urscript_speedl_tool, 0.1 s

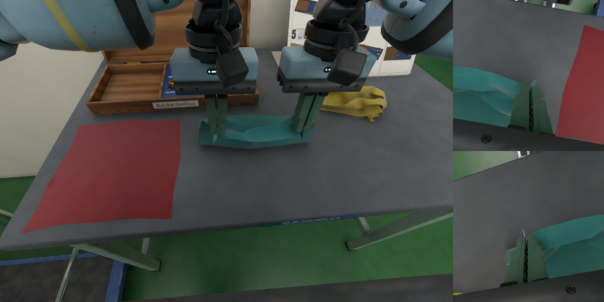R 135 242 242, 0 99 -12, -100 0 -3, 2. L -15 242 236, 0 99 -13, -100 0 -2, 2. Base. Head -4 53. Camera 355, 0 80 60, 100 0 0

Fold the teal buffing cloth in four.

speedl(in_tool([-0.139, -0.002, -0.016, 0.04, 0.17, 0.00]), a=5) # right
rq_move(249) # right
speedl(in_tool([-0.151, 0.004, -0.015, 0.00, 0.18, 0.01]), a=5) # left
rq_move(251) # left
set_base([0.000, 0.000, 0.00])
set_head([0.00, 0.00])
